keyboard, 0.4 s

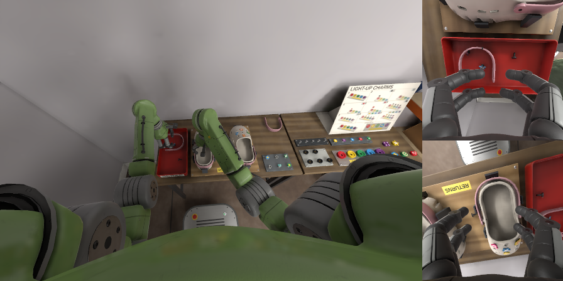R -23 652 317, -1 100 0, -99 -1 12, 83, tips 19 -50 147, 18 49 147, -18 49 147, -18 -50 147. L -227 667 382, 14 99 2, 7 1 -100, 32, tips 19 28 131, 18 -20 131, -18 -20 131, -18 20 131. Base. Head -5 60. Camera 776, 0 87 50, 100 0 0

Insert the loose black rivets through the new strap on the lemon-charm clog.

R> d33 w9 e19 j1 x27 thumb 0 10 -5 index 0 -14 -15 middle 0 -14 -15 ring 0 15 -16 L> d8 f5 s18 j1 x11 thumb 0 -7 0
